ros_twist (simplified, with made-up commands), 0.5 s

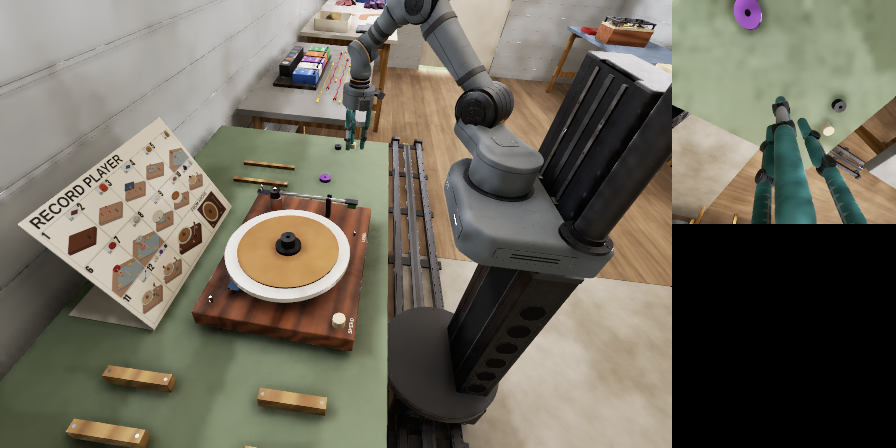R 406 -403 81, 0 2 -100, 98 -18 -1, 42. Base. Camera 369 689 651, 5 -75 -66, -99 -12 6

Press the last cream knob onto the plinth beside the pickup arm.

twist: {linear: {x: 0.010, y: -0.207, z: -0.044}, angular: {x: 0.01, y: 0.00, z: -0.15}}
gripper: {position: 0.042}
cmd_vel: {linear: {x: 0.000, y: 0.000}, angular: {z: 0.000}}
